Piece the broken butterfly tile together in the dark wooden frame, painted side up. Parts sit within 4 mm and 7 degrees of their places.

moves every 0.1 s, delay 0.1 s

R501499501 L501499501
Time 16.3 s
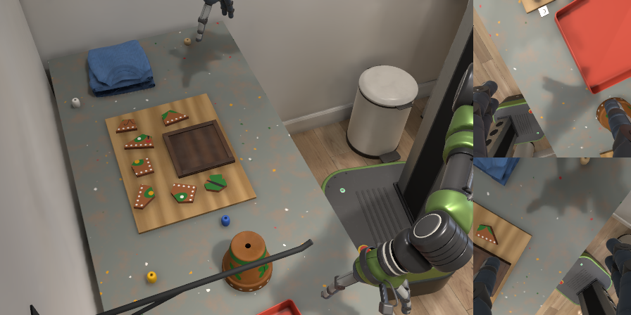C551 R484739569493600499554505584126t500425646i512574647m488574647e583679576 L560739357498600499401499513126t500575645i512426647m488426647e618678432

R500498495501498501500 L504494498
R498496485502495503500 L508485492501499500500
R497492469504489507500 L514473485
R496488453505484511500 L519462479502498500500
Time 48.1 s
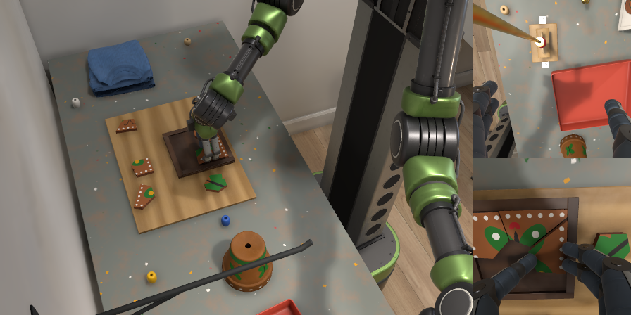C551 R479779482500600500541500409030t500473645i512521647m488519647e528688534 L559727316498600500402498479126t500575645i512426647m488426647e582680405

R502505501
R503504500
hold
R502501501
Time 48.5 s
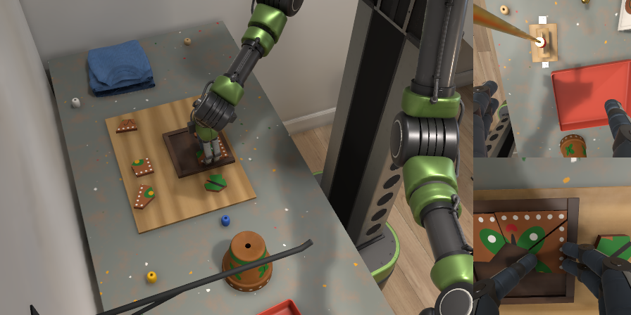C551 R480781482500600500541499409030t500473645i512521647m488519647e527688533 L559727316498600500402498479126t500575645i512426647m488426647e582680405

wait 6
Rt500514496i500489496m500490496
Rt500507498i500497498m500498498
Rt500500499i500505499m500507499
Rt500497500i500508500m500510500
Rt500496501i500509500m500510500
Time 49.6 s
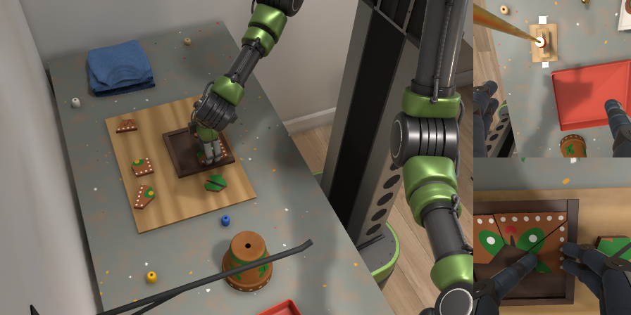C551 R480781482500600500541500409031t500473645i512522646m488520646e527688533 L559727316498600500402498479126t500575645i512426647m488426647e582680405

Ri500506500m500506500
Ri500502500m500502500
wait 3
R500498502
R501497502
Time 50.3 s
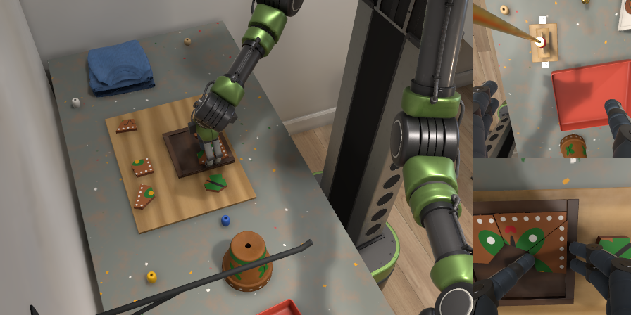C551 R480781482500600500541499409043t500469646i512529646m488529646e527688533 L559727316498600500402498479126t500575645i512426647m488426647e582680405

R501495502
R501494501
R501491497499501500500t500492500i500508500m500508500
R503489490500503500500
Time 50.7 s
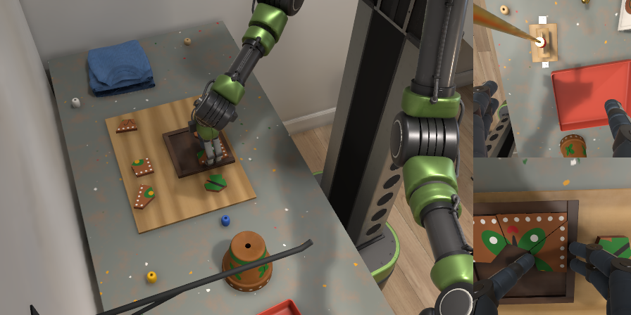C551 R480780483500600500541500409043t500469646i512529646m488529646e528688534 L559727316498600500402498479126t500575645i512426647m488426647e582680405

R507489479500506500500
R510492467500509500500
R513496460500511500500
R513497458500512500500
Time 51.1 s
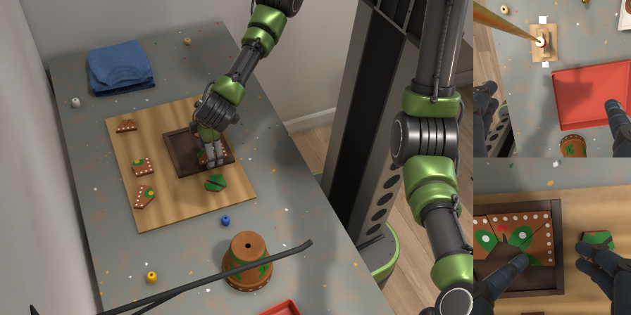C551 R481777477500600499536499407057t500462646i512536646m488536646e526688530 L559727316498600500402498479126t500575645i512426647m488426647e582680405

R512497464500511500500
R510496473500508500500
R507497484499505500500
hold
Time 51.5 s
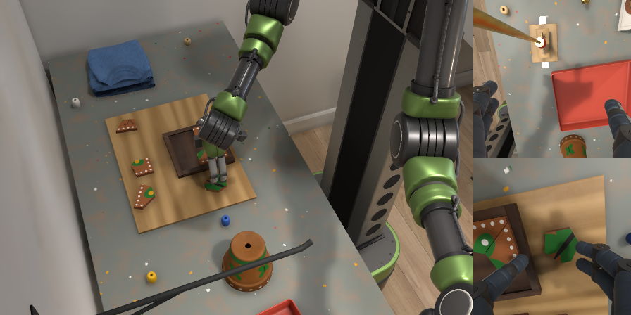C551 R485776464499600500524500403058t500462646i512537646m488537646e522685519 L559728315498600500402498479126t500575645i512426647m488426647e582680405

hold
R500499500
hold
hold
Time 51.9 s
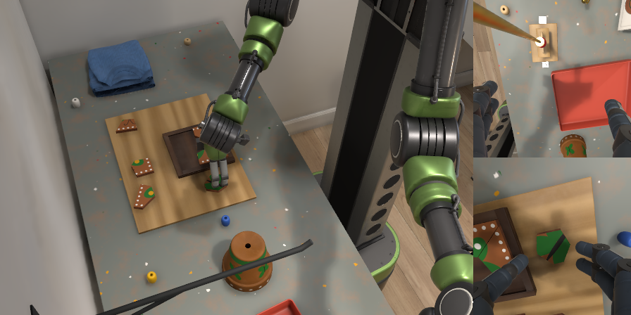C551 R486776462499600499522499402058t500462646i512537646m488537646e522685518 L559727316498600500402498479126t500575645i512426647m488426647e582680406

hold
hold
R500506501t500505499i500495500m500495500
R499513500501501499500
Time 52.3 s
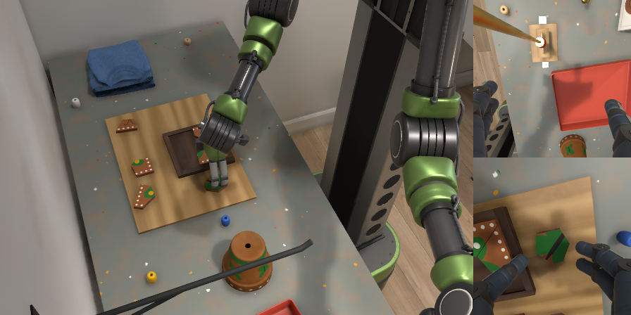C551 R486776462500600499522499402058t500462646i512537646m488537646e522684517 L559728315498600500402498479126t500575645i512426647m488426647e582680405

R499518500t500505500m500495500
R499518500t500505500i500495500m500495500
R500514501t500505500
R500511502t500502500
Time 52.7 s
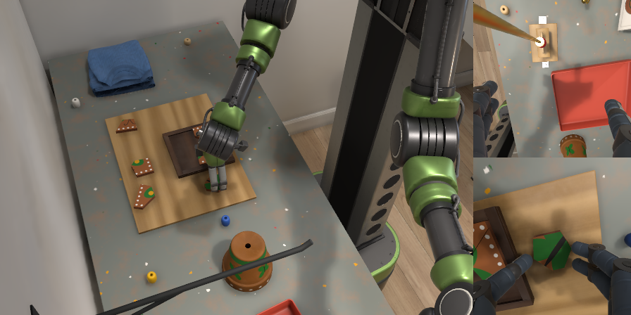C551 R485782461501600500521500402046t500468645i512531646m488531647e520683513 L559728316498600500402498479126t500575645i512426647m488426647e582680405

R500507501t500507499i500495499m500495499
Rt500503500i500497500m500497500
R501502501t500504500i500496500m500495500
Rt500504501i500500501m500496501
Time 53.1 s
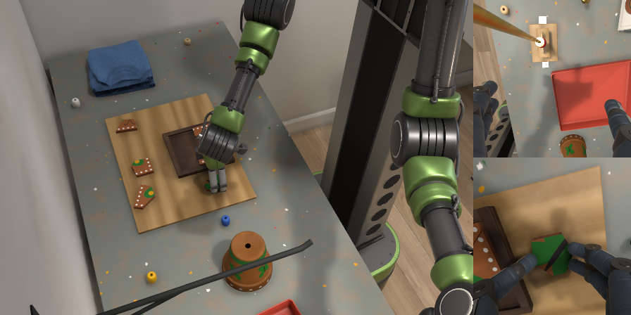C551 R485784461500600500521500402037t500473645i512527646m488527646e519682511 L559727316498600500402498479126t500575645i512426647m488426647e582680405

Ri500501500m500496500
Rt500505500m500495500
Rt500506500i500501500m500494500
Rt500506500m500498500
Rt500502499i500499500m500498499
Rt500510496i500493498m500492497
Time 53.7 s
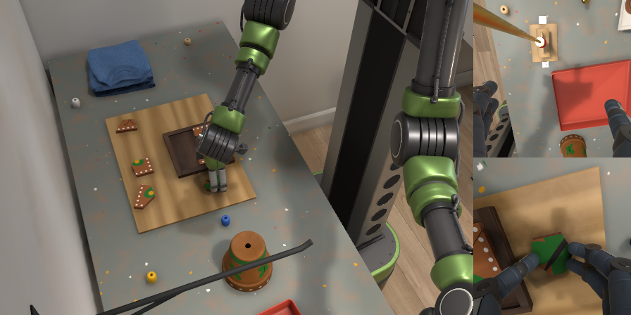C551 R485784461500600500521500402034t500476646i512528646m488525647e519682511 L559727316498600500402498479126t500575645i512426647m488426647e582680405

R500502502499500500500t500517493i500487497m500485495
Rt500522491i500484496m500481494
R501500502
R501499501
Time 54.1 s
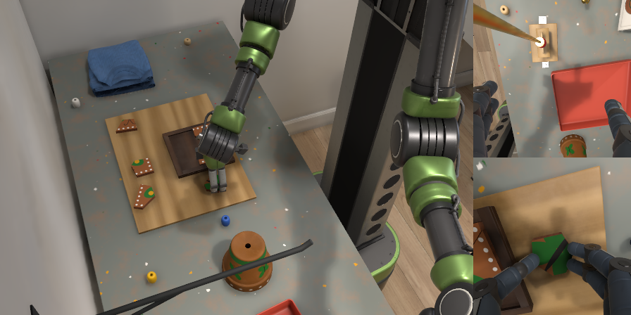C551 R485784461500600500521500402033t500476645i512527646m488525647e519682511 L559728316498600500402498479126t500575645i512426647m488426647e582680405

R501498501
R500497501
R500495501
R500494501
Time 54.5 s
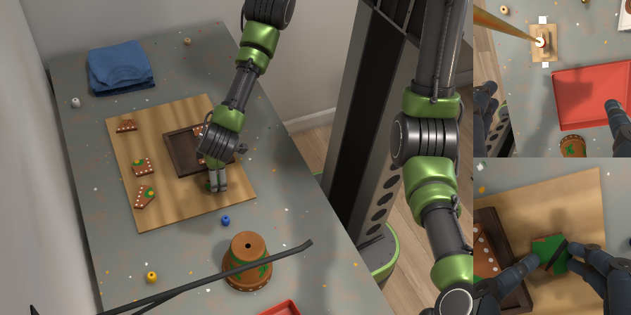C551 R485783461500600500521500402033t500476645i512527647m488526647e519682512 L559728316498600500402498479126t500575645i512426647m488426647e582680405

R501491502
R500488503500499500500
R497484509500494500500
R493482518500488500500
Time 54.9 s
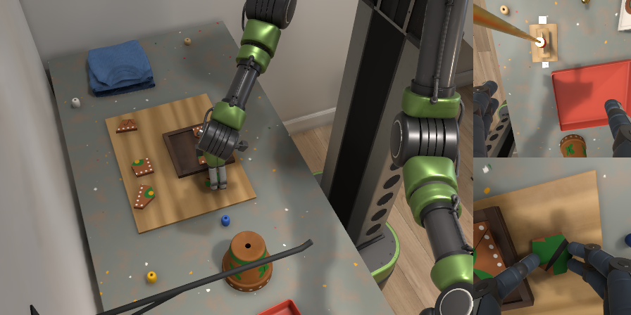C551 R485780462500600500522500402033t500476645i512527647m488526647e520683514 L559727316498600500402498479126t500575645i512426647m488426647e583680405

R486485532500478500500
R481489544500469500500
R477494553500464500500
R477497555500462501500
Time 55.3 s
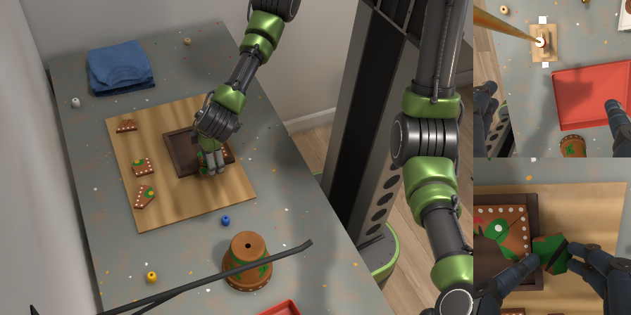C551 R481776472501600500545499411033t500476645i512527647m488526647e524687525 L559728316498600500402498479126t500575645i512426647m488426647e582680405

R478498553500463501500
R480499547500466501500
R484501537500473501500
R489503527500481501500
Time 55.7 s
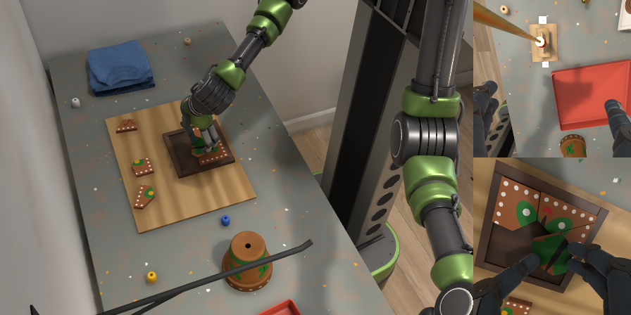C551 R474776488501600500577499436033t500476645i512527647m488526647e532689542 L559727316498600500402498479126t500575645i512426647m488426647e582680405

R494505516500489501500
R497506508
R499505503
hold
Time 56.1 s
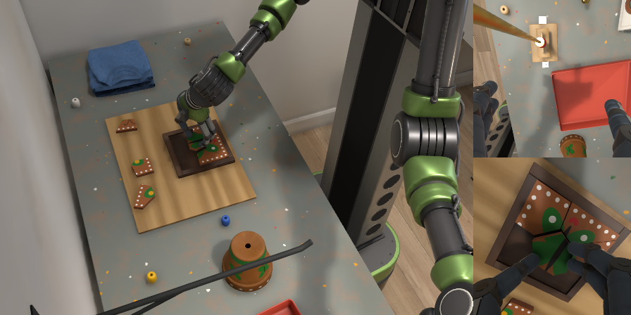C551 R472777493501600500585499447033t500476645i512527647m488526647e536689547 L559727316498600500402498479126t500575645i512426647m488426647e582680405

hold
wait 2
R500501501
R499503501501501500500
R499504501
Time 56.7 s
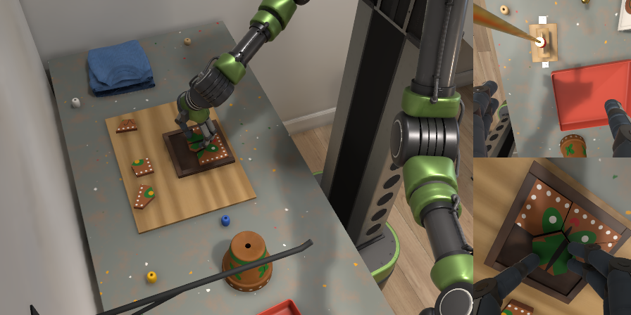C551 R472778493501600500585499447033t500476645i512527647m488526647e536689546 L559727316498600500402498479126t500575645i512426647m488426647e582680405

R500504501
R501504501
hold
R501502501
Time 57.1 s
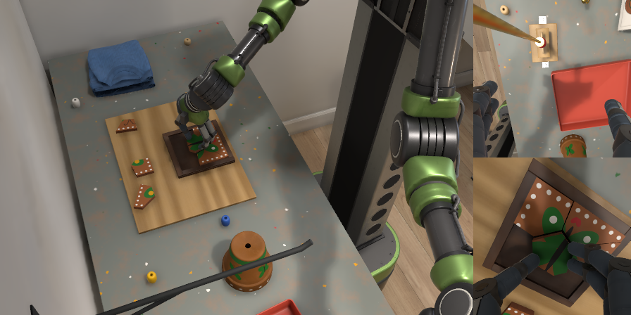C551 R471779493501600501584500446033t500476645i512527647m488526647e535689545 L559728316498600500402498479126t500575645i512426647m488426647e582680405

hold
R500502501
R500502501
R501502502
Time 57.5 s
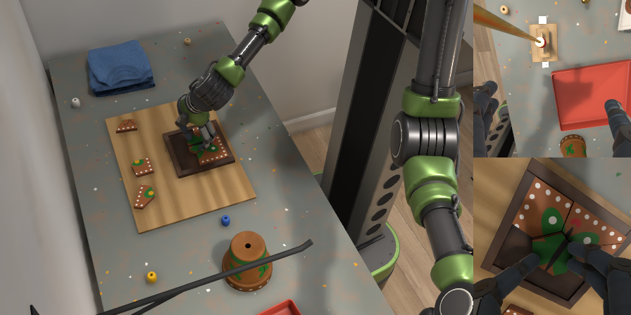C551 R471780493501600501584500446033t500476645i512527647m488526647e535689545 L559727316498600500402498479126t500575645i512426647m488426647e582680405

R502501502
R503501502
hold
R501500502
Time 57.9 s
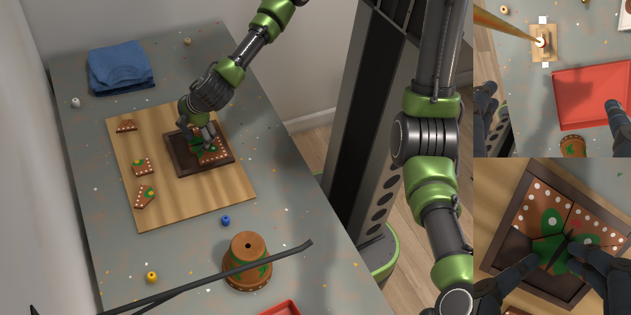C551 R472781493501600501584500446033t500476645i512527647m488526647e535689545 L559728316498600500402498479126t500575645i512426647m488426647e582680405

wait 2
Rt500519493i500485496m500483495
Rt500509497i500492498m500491497
Rt500497500i500499499m500501499
Rt500493501i500502500m500504500
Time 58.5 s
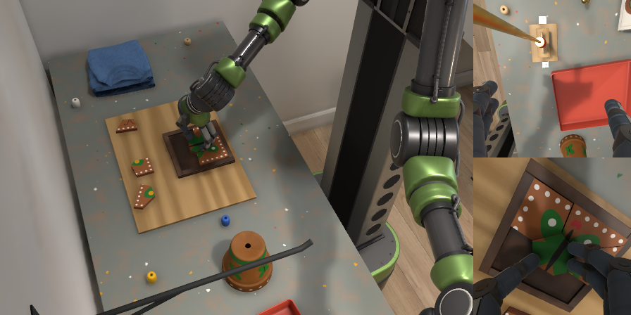C551 R472781494501600501584500446033t500476645i512527647m488526647e535689545 L559727316498600500402498479126t500575645i512426647m488426647e582680405

Rt500492501i500503500m500505500
Rt500494500
Rt500498500m500502500
hold
R501499501
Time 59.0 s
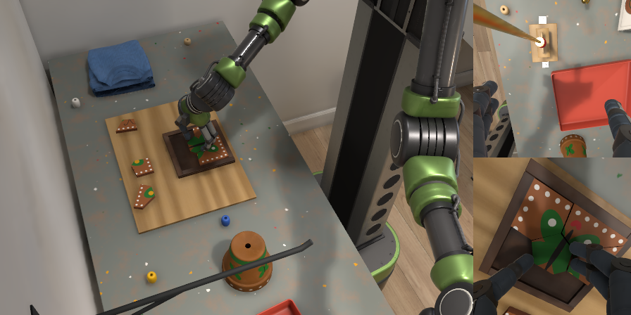C551 R472781494501600501584500446044t500469645i512530646m488530647e535689545 L559727316498600500402498479126t500575645i512426647m488426647e582680405

R501496501
R496492499500497500500t500493500i500508500m500508500
R487487495500490500500
R472487487499480500500
R457491479499468500500t500497500
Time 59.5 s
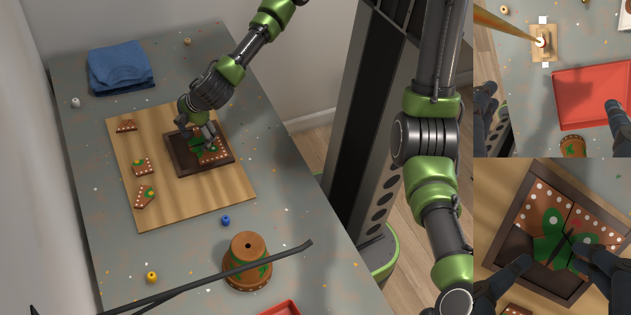C551 R471779493501600501586500449053t500464646i512535646m488535647e535689545 L559727316498600500402498479126t500575645i512426647m488426647e582680405

R446496473499460500500
R439498470499455500500
R439498471499455501500
R442497473499457501500
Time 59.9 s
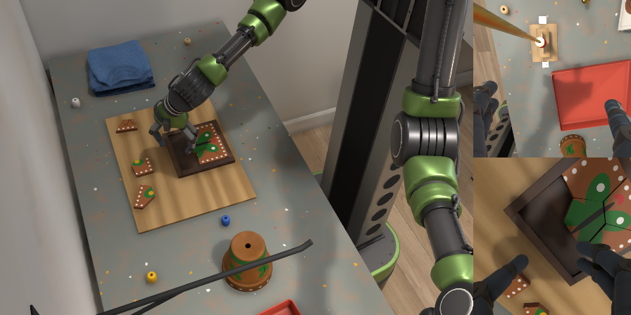C551 R455777485502600501599498486058t500462646i512537646m488537647e529689539 L559727316498600500402498479126t500575645i512426647m488426647e582680405

R451496478499464502500
R463495484499473502500
R476496491499483502500
R488498496
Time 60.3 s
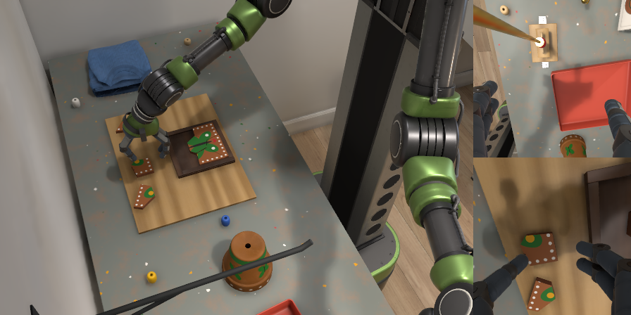C551 R437776476501600500595499531059t500462646i512537646m488537647e516686530 L559728316498600500402498479126t500575645i512426647m488426647e583680405

hold
R499499500
hold
hold
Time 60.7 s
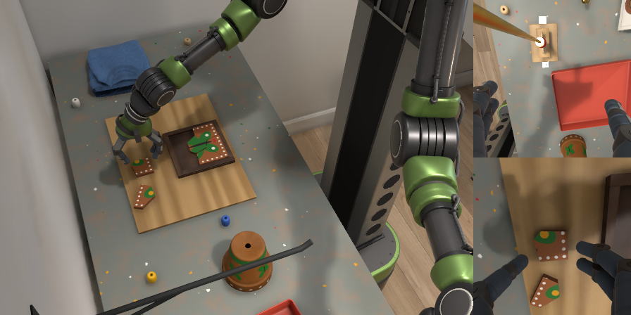C551 R435776476500600500593500536059t500462646i512537646m488537647e515686530 L559727316498600500402498479126t500575645i512426647m488426647e583680405

hold
R501507501500499500500t500504500i500496500m500496500
R502514500t500505500i500495500m500495500
R502518501501499499500t500505500m500495500
R501518501t500505500i500495500m500495500
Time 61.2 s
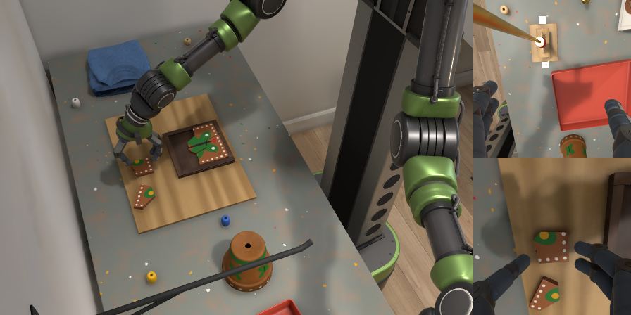C551 R435778475500600500593500537052t500465646i512534646m488534647e514686529 L559727316498600500402498479126t500575645i512426647m488426647e583680405

R501514501i500498500m500498500
R500511501t500510498i500493499m500493499
R500507501t500503500i500498500m500497500
R501505501t500508498i500493499m500493499
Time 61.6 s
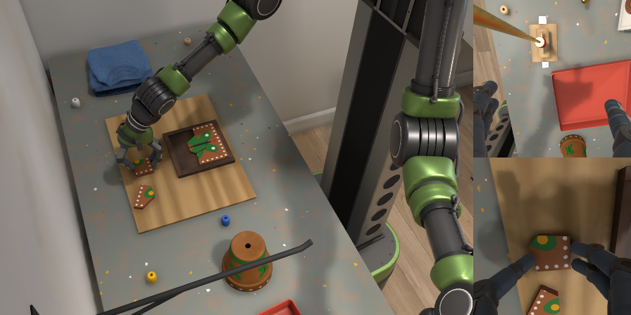C551 R435783475501600501593499537040t500472645i512530646m488529646e512685527 L559728316498600500402498479126t500575645i512426647m488426647e583680405

Rt500503501i500496501m500496501
Rt500503501m500495501
R501501502t500498501i500496501m500496500
Ri500495500m500494500
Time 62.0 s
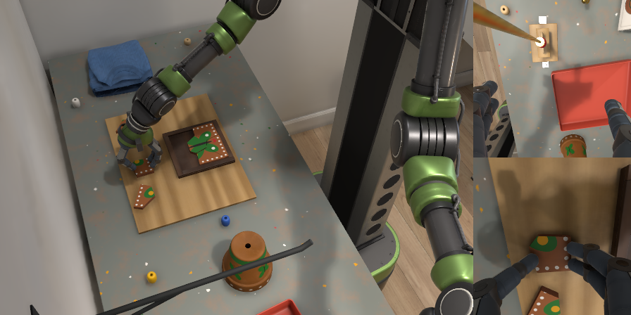C551 R435784475501600501593499537034t500475646i512526647m488526647e511684526 L559727316498600500402498479126t500575645i512426647m488426647e583680405

Ri500494500m500493500
Ri500499500m500494500
Rt500501500i500498499m500498499
Rt500509498i500493498m500493498
Rt500517495i500486496m500486496
Rt500522492i500482494m500482494
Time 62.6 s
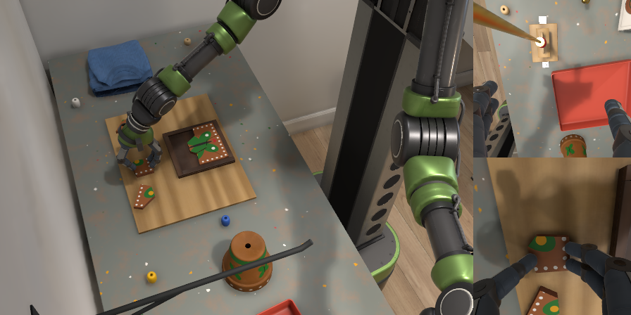C551 R435784475501600501593499537034t500473645i512524647m488524647e511684526 L559727316498600500402498479126t500575645i512426647m488426647e582680405

R500501501
R500500501
R500499501
R500498502
R501496502
R501494502
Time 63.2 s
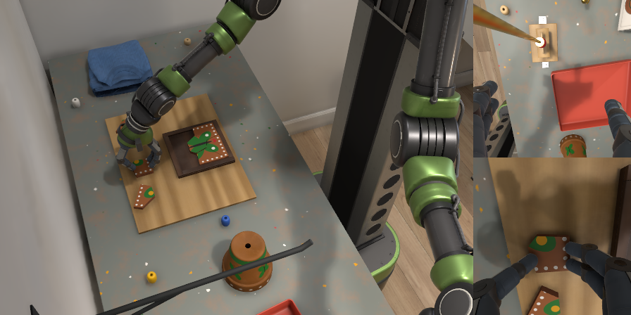C551 R435784475501600501593499537033t500474645i512524647m488524647e511685526 L559728316498600500402498479126t500575645i512426647m488426647e582680405

R501490501
R502487501499501500500
R506484501499507500500
R511483502500515500500
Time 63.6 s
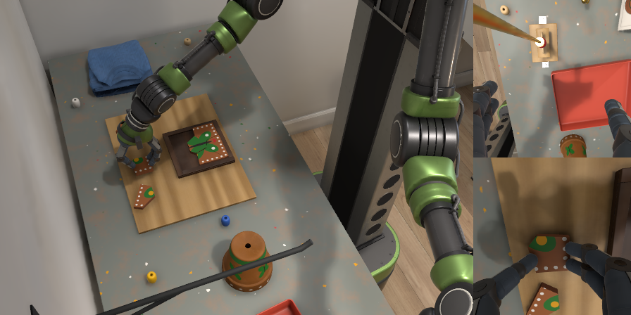C551 R436780475501600500593499536033t500474645i512524647m488524647e514685528 L559727316498600500402498479126t500575645i512426647m488426647e583680405

R519485503500528500500
R527489505500539500500
R531494505500547501500
R533497506500550501500
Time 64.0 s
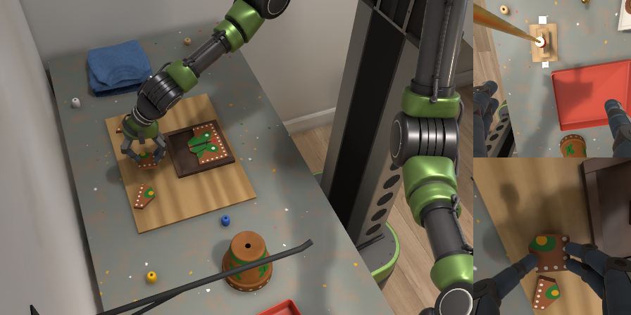C551 R441776476502600500599498512033t500474645i512524647m488524647e518687530 L559727316498600500402498479126t500575645i512426647m488426647e583680405

R533498505500551501500
R534499505500551500500
R534499505500551500500
R534500505500550500500
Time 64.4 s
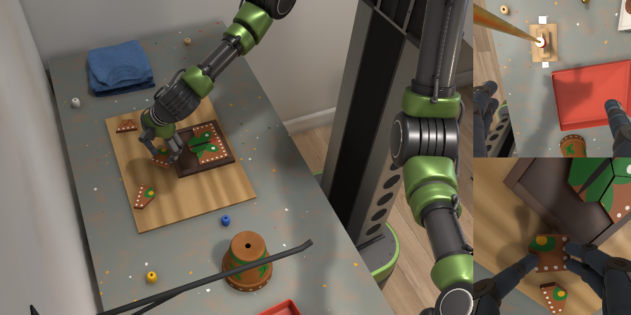C551 R452776477500600499590499457033t500474645i512524647m488524647e521687529 L559727316498600500402498479126t500575645i512426647m488426647e583680405

R532500505500547500500
R529500505501543499500
R523501504500534499500
R517503503500524499500
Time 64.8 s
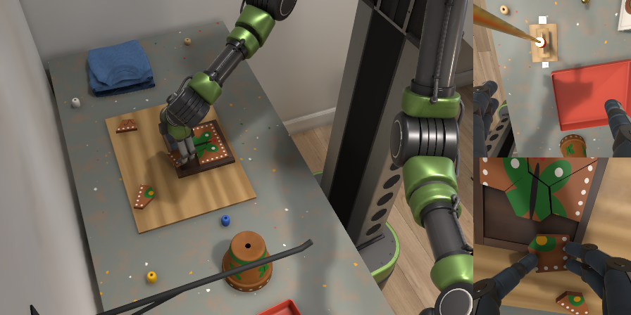C551 R462776479499600499555500417033t500474645i512524647m488524647e521687527 L559727316498600500402498479126t500575645i512426647m488426647e582680405

R510505502500514499500
R505506501
hold
hold
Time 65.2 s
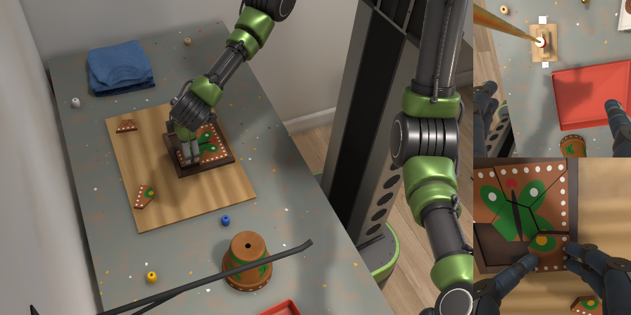C551 R466777479500600500536500407033t500474645i512524647m488524647e520686526 L559727316498600500402498479126t500575645i512426647m488426647e582680405

hold
hold
R500501500
R500503500499499500500
R500505499
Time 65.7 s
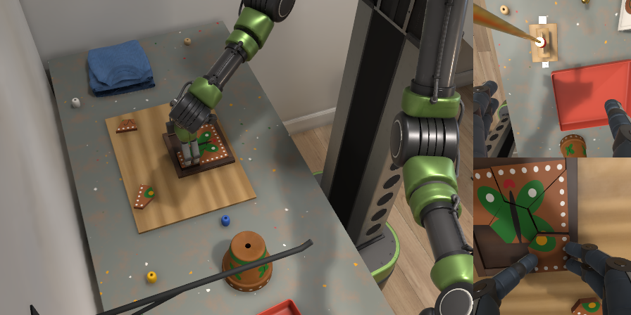C551 R466778479500600500535500406033t500474645i512524647m488524647e520686525 L559727316498600500402498479126t500575645i512426647m488426647e582680405

R500505500
R500504500
R501503501
R501501502
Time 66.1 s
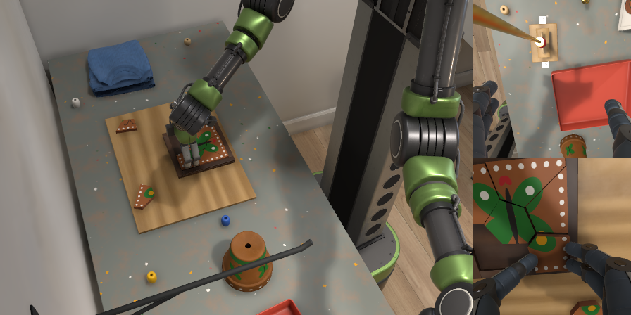C551 R466780478500600499536499407033t500474645i512524647m488524647e519686525 L559728316498600500402498479126t500575645i512426647m488426647e583680405

R501500503
R501500503
R501500503
R501501502
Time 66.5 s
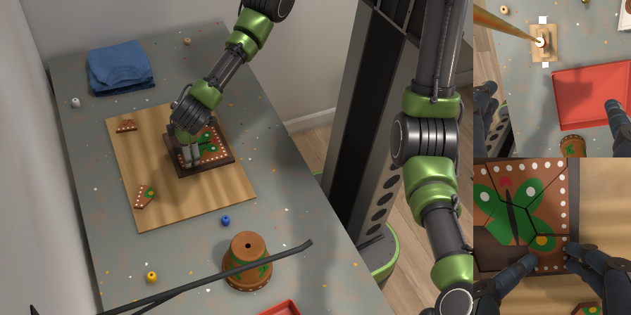C551 R467780479500600499536499407033t500474645i512524647m488524647e520686525 L559727316498600500402498479126t500575645i512426647m488426647e583680405

R501502501
R500503500
R500503500
R500502500
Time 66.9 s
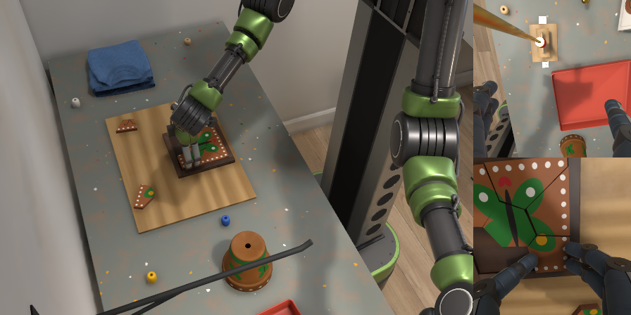C551 R467781479500600499536499407033t500474645i512524647m488524647e519686525 L559727316498600500402498479126t500575645i512426647m488426647e583680405

hold
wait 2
Rt500520493i500484495m500484495
Rt500511497i500492497m500492497
Rt500501499i500501499m500501499
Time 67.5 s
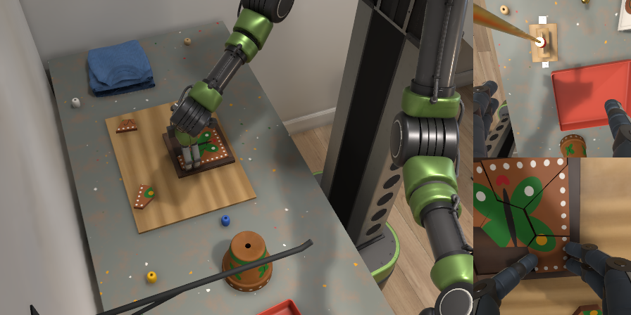C551 R467781479500600499536499407033t500474645i512524647m488524647e519686524 L559727316498600500402498479126t500575645i512426647m488426647e582680405

R500500501t500497501i500504500m500505500
Rt500496500i500505500m500505500
hold
Rt500497500i500502500
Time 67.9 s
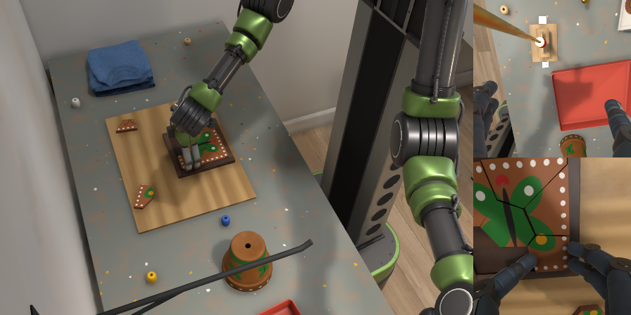C551 R466782478500600499536499407039t500471645i512528647m488528647e519686524 L559727316498600500402498479126t500575645i512426647m488426647e583680405

Rt500499500
R501498502
R501496502
R496492505t500497500i500503500m500503500
R487487511500501500500
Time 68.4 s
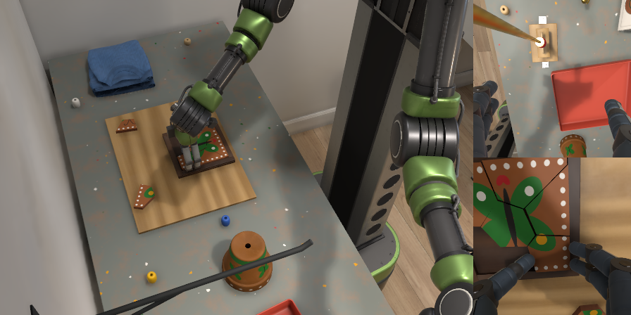C551 R467781479500600499536499407042t500470645i512529647m488529647e519686524 L559727316498600500402498479126t500575645i512426647m488426647e583680405

R472486522500503500500i500503500m500503500
R457489533500504500500
R445494542500505500500
R439497547500505500500
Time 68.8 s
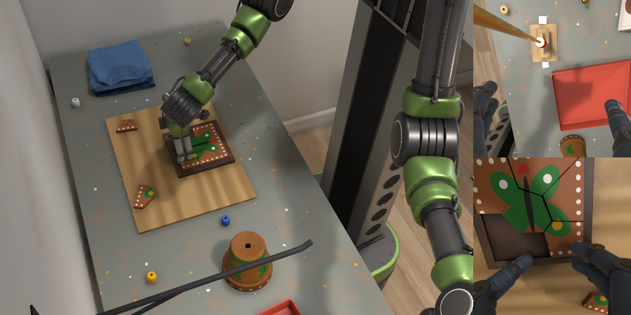C551 R459777484500600499534499406047t500467645i512532647m488532647e518686527 L559728316498600500402498479126t500575645i512426647m488426647e582680405

R437499549500505501500
R437499549500506501500
R439499547500506501500
R443497545501505501500
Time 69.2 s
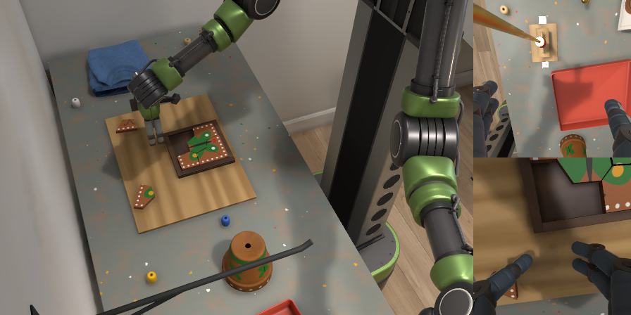C551 R437777501501600498527498404048t500467645i512532647m488532647e506683527 L559727316498600500402498479126t500575645i512426647m488426647e583680405

R452497538501504501500
R464497529501503501500
R477497519
R489498510
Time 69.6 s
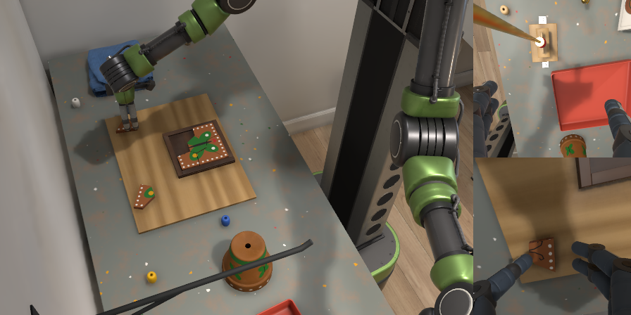C551 R423776512500600499523499403048t500467645i512532647m488532647e496680527 L559727316498600500402498479126t500575645i512426647m488426647e583680405

hold
hold
hold
hold
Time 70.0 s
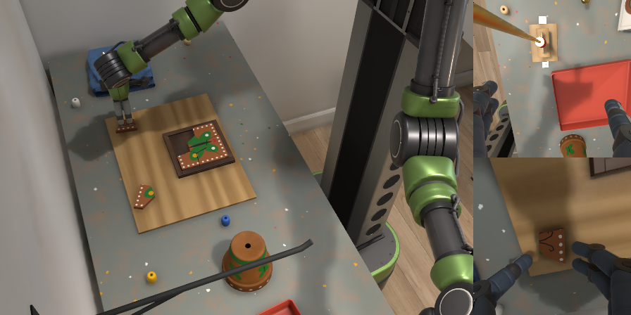C551 R420776514500600499523499403048t500467645i512532647m488532647e494679527 L559727316498600500402498479126t500575645i512426647m488426647e583680405

hold
R501506501499501500500t500504500i500496500m500496500
R501513500499502500500t500505500i500495500m500495500
R501518500i500495500m500495500
R500517500500502500500t500505500i500495500m500495500
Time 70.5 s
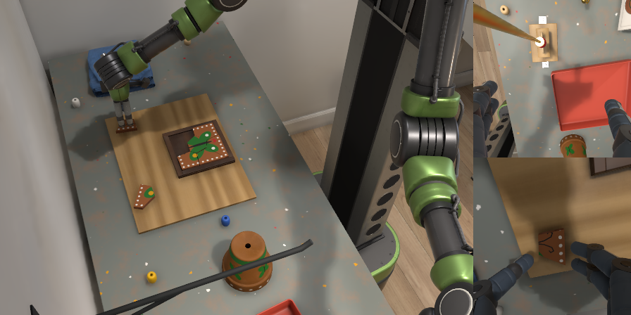C551 R420778514500600499522499402043t500470645i512530647m488530647e493678526 L559727316498600500402498479126t500575645i512426647m488426647e583680405

R500514501t500503500i500498500m500498500
R500510501t500509497i500493498m500493498
R501507501t500502500i500498500m500498500
R501504501t500507499i500494499m500494499
